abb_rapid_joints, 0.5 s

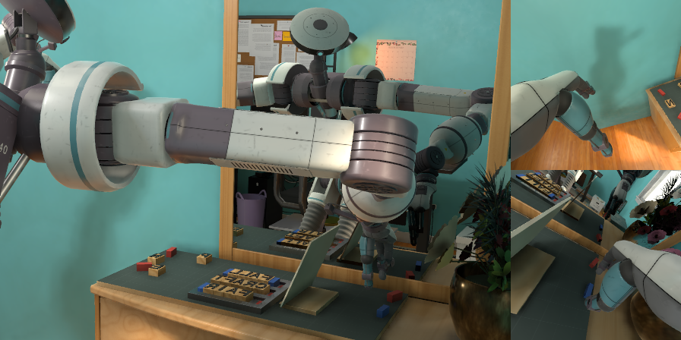R joints 121 95 -116 105 54 -41 49, 582 -674 116, -1 -2 -100, 94 -35 0, 39, tips 21 17 153, 21 99 155, 8 54 93. L joints 98 57 -41 114 65 -99 43, 702 304 485, 0 0 -100, -100 0 0, 119, tips 22 14 152, 30 -130 154, 6 -130 154. Torso joints 447. Camera -969 -748 649, 95 24 -17, 25 -97 3
T_ROB_R: MoveAbsJ [120.6,95.4,-116.1,104.8,53.9,-40.6,48.8], vmax, fine, tool0;
T_ROB_R: g_MoveTo 39.0;
T_ROB_R: Set_thumb [21.3,17.1,153.4];
T_ROB_R: Set_index [21.1,98.9,154.6];
T_ROB_R: Set_middle [8.3,54.1,92.6];
T_ROB_L: MoveAbsJ [98.2,56.9,-41.3,114.0,64.9,-99.1,42.8], vmax, fine, tool0;
T_ROB_L: g_MoveTo 119.0;
T_ROB_L: Set_thumb [21.6,13.6,151.9];
T_ROB_L: Set_index [29.9,-129.7,153.6];
T_ROB_L: Set_middle [5.8,-130.2,154.5];
Set_torso [446.8];

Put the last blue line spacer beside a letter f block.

T_ROB_R: MoveAbsJ [116.1,92.0,-118.8,98.7,51.3,-32.2,52.8], vmax, fine, tool0;
T_ROB_R: g_MoveTo 39.3;
T_ROB_R: Set_thumb [21.5,16.4,153.6];
T_ROB_R: Set_index [21.5,99.1,154.5];
T_ROB_R: Set_middle [8.0,54.3,92.4];
T_ROB_L: MoveAbsJ [98.2,56.9,-41.2,114.0,65.0,-99.1,42.8], vmax, fine, tool0;
